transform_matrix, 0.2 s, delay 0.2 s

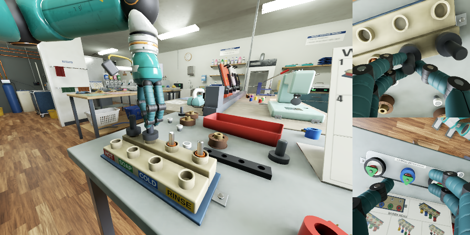R 361 -291 242, 1 0 -100, -52 86 0, 49, tips 0 -34 146, 12 33 147, -12 33 147. L 315 318 98, 0 -1 -100, 12 99 -1, 7, tips 0 12 145, 12 -14 146, -12 -11 145. Base. Camera 172 68 186, 66 70 -28, 73 -68 0
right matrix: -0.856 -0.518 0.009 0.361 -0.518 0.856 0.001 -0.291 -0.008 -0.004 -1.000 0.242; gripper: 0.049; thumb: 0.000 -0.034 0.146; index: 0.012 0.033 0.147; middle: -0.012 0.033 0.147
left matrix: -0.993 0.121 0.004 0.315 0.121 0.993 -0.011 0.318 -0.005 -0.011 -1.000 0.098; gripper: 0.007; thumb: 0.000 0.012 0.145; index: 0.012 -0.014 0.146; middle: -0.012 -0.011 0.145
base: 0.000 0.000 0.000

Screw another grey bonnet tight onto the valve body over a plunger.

right matrix: -0.856 -0.518 0.009 0.361 -0.518 0.856 0.001 -0.292 -0.009 -0.004 -1.000 0.242; gripper: 0.050; thumb: 0.000 -0.035 0.146
left matrix: -0.540 0.841 0.004 0.314 0.841 0.540 -0.007 0.317 -0.008 0.000 -1.000 0.098; gripper: 0.000; thumb: 0.000 0.000 0.140; index: 0.012 -0.005 0.143; middle: -0.012 -0.004 0.143
